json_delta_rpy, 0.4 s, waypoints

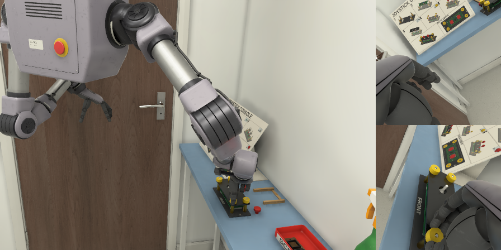R 251 -467 864, -1 1 -100, 96 27 -1, 17, tips 15 31 124, 22 63 125, 5 63 125, -11 40 59, -27 38 54. L 320 190 1019, 0 0 -100, -70 72 0, 96, tips 15 12 123, 26 -105 124, 5 -106 125, -16 -106 122, -40 -102 103. Base. Camera -721 -684 1484, 87 37 -34, 41 -91 6

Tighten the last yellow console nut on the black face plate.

{"right": {"position": {"x": 1.4, "y": 1.4, "z": 0.2}, "rotation": {"roll": -0.4, "pitch": -0.7, "yaw": -33.7}, "grip": 0.02, "thumb": {"thumb_x": 1.8, "thumb_y": 16.9, "thumb_z": -5.9}, "index": {"index_x": -1.0, "index_y": -9.8, "index_z": -2.9}, "middle": {"middle_x": 0.0, "middle_y": -9.3, "middle_z": -3.6}, "ring": {"ring_x": 0.0, "ring_y": 0.9, "ring_z": -2.0}, "little": {"little_x": -0.2, "little_y": 1.8, "little_z": -3.2}}, "left": {"position": {"x": 0.0, "y": -0.1, "z": 0.0}}, "base": {"forward": 0.0, "left": -0.1, "turn_left": 0.0}}
